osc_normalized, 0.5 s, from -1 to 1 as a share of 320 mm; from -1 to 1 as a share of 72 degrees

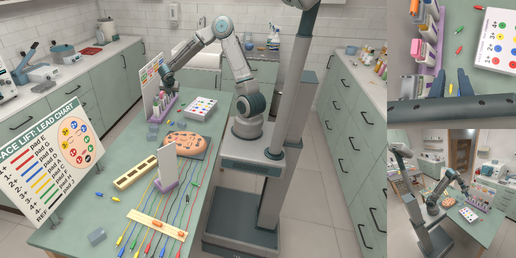R 534 -167 186, 12 -53 -84, -99 -13 -6, 22. Base. Camera 61 1022 831, 22 -78 -58, -96 -27 -1

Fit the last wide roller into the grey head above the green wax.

[-0.269, 0.357, -0.064, -0.044, 0.000, 0.085, 0.51, 0.000, 0.000, 0.000]
